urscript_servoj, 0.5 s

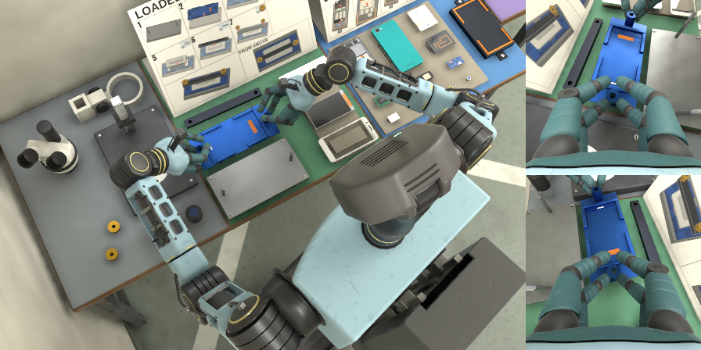R joints -1 42 -15 114 71 -59 47, 452 -151 859, 34 66 -67, 89 -45 0, 6, tips 19 -11 131, 19 11 132, -19 12 131, -19 -12 131. L joints 25 4 -12 81 56 -93 16, 501 32 860, -4 -74 -67, -100 5 0, 6, tips 19 11 131, 19 -11 131, -19 -12 131, -19 12 131. Torso joints 712. Base. Camera 24 297 2151, 24 -24 -94, -69 -72 1
servoj([-0.0159, 0.7402, -0.2601, 1.9837, 1.2467, -1.0346, 0.8118]) # right
rq_move(241) # right
set_thumb([0.019, -0.011, 0.131]) # right
set_index([0.019, 0.011, 0.132]) # right
set_middle([-0.019, 0.012, 0.131]) # right
set_ring([-0.019, -0.012, 0.131]) # right
servoj([0.4306, 0.0720, -0.2046, 1.4053, 0.9801, -1.6261, 0.2711]) # left
rq_move(242) # left
set_thumb([0.019, 0.011, 0.131]) # left
set_index([0.019, -0.011, 0.131]) # left
set_middle([-0.019, -0.012, 0.131]) # left
set_ring([-0.019, 0.012, 0.131]) # left
set_torso([0.712])
set_base([0.000, 0.000, 0.0000])

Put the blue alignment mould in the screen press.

servoj([-0.1710, 0.8361, -0.1461, 2.2859, 1.2152, -1.0585, 1.0125]) # right
rq_move(242) # right
set_thumb([0.019, -0.010, 0.131]) # right
set_middle([-0.019, 0.010, 0.131]) # right
set_ring([-0.019, -0.011, 0.131]) # right
servoj([0.2962, 0.1144, -0.1665, 1.7709, 1.0299, -1.7724, 0.4499]) # left
set_thumb([0.019, 0.010, 0.131]) # left
set_middle([-0.019, -0.010, 0.131]) # left
set_ring([-0.019, 0.010, 0.131]) # left
